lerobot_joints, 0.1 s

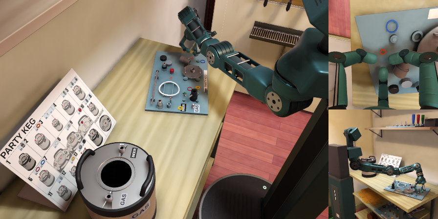R joints 52 72 33 -36 -88 -116, 418 -529 848, 0 0 -100, 49 87 0, 23, tips 0 -21 136, 16 10 136, -17 10 136. Torso joints 481. Base. Camera 321 665 1705, 14 -67 -73, -98 -20 0
{"j1.pos": 51.5, "j2.pos": 72.4, "j3.pos": 32.6, "j4.pos": -36.4, "j5.pos": -87.9, "j6.pos": -116.4, "grip.pos": 15, "thumb_x.pos": 0.0, "thumb_y.pos": -21.0, "thumb_z.pos": 136.3, "index_x.pos": 16.5, "index_y.pos": 9.5, "index_z.pos": 136.0, "middle_x.pos": -16.6, "middle_y.pos": 9.6, "middle_z.pos": 136.0, "t1.pos": 481.4, "forward.pos": 0.0, "left.pos": 0.0, "turn_left.pos": 0.0}

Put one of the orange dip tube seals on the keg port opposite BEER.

{"j1.pos": 51.5, "j2.pos": 72.5, "j3.pos": 32.2, "j4.pos": -36.4, "j5.pos": -87.8, "j6.pos": -116.3, "grip.pos": 16, "thumb_x.pos": 0.0, "thumb_y.pos": -20.3, "thumb_z.pos": 137.0, "index_x.pos": 17.4, "index_y.pos": 10.4, "index_z.pos": 136.6, "middle_x.pos": -17.4, "middle_y.pos": 10.5, "middle_z.pos": 136.6, "t1.pos": 476.5, "forward.pos": 0.0, "left.pos": 0.0, "turn_left.pos": 0.0}
